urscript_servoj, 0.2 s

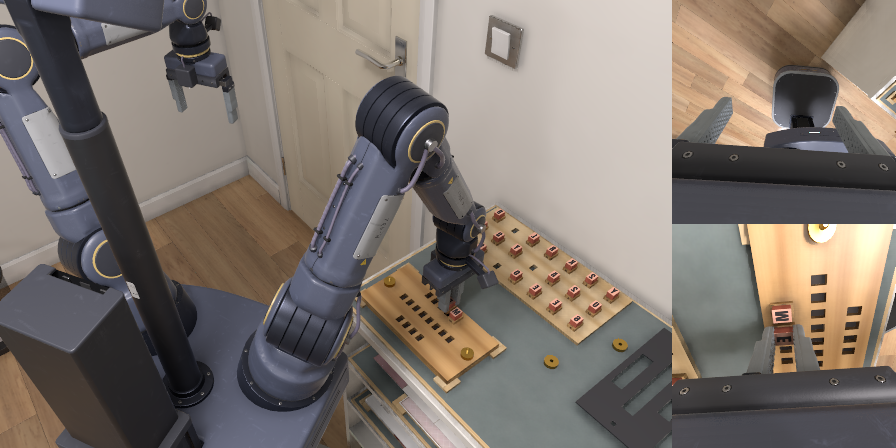R joints -5 21 -36 123 -10 30 100, 332 -355 62, 0 0 -100, -87 50 0, 19. L joints -17 10 2 91 -19 87 21, 405 186 332, 0 0 -100, 0 -100 0, 110. Torso joints 503. Base. Camera -423 -508 984, 65 33 -68, 41 -91 -5
servoj([-0.0829, 0.3657, -0.6316, 2.1437, -0.1817, 0.5319, 1.7450]) # right
rq_move(211) # right
servoj([-0.3029, 0.1665, 0.0318, 1.5810, -0.3354, 1.5173, 0.3736]) # left
rq_move(0) # left
set_torso([0.503])
set_base([0.000, 0.000, 0.0000])

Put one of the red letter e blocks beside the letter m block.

servoj([-0.0605, 0.3898, -0.6202, 2.1444, -0.1679, 0.5056, 1.7303]) # right
rq_move(255) # right
set_base([0.000, 0.000, 0.0003])
